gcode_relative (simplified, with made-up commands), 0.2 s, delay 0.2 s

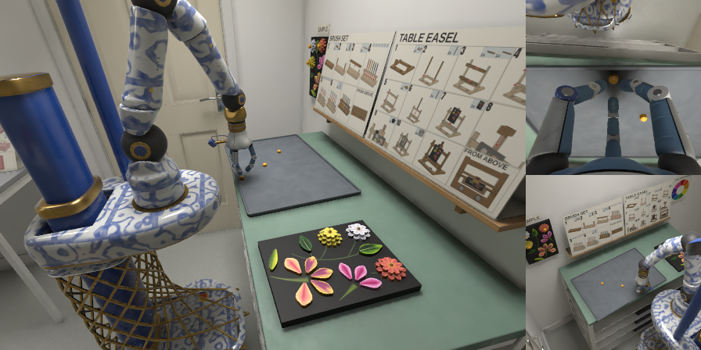R 318 138 50, 0 0 -100, 45 89 0, 24, tips 0 -20 147, 17 10 147, -18 10 146. Base. Camera 260 -673 470, 14 86 -49, 98 -20 -6

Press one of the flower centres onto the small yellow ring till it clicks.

G91 G1 X0.6 Y1.0 Z-11.2
